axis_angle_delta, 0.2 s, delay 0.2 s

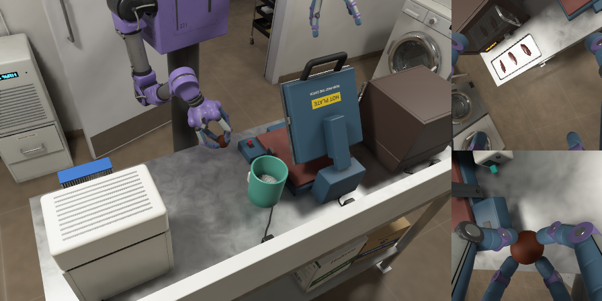R 507 -158 962, 38 34 -86, -87 -19 -46, 42, tips 0 -30 178, 31 0 177, 0 31 177, -31 0 177. L 466 414 1262, 41 15 -90, 5 -99 -14, 195, tips 0 110 179, 110 0 179, 0 -110 179, -110 0 179. Camera 1226 -760 1881, -52 45 -72, 61 79 6

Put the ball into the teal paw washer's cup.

right position: 7.3 0.4 6.2; rotation: -0.55 -0.63 0.55 3.5; gripper: 2.7; thumb: 0.0 1.0 -0.5; index: -1.4 -0.1 -0.7; middle: 0.0 -1.4 -0.7; ring: 1.4 -0.1 -0.7
left position: 0.0 0.0 0.0
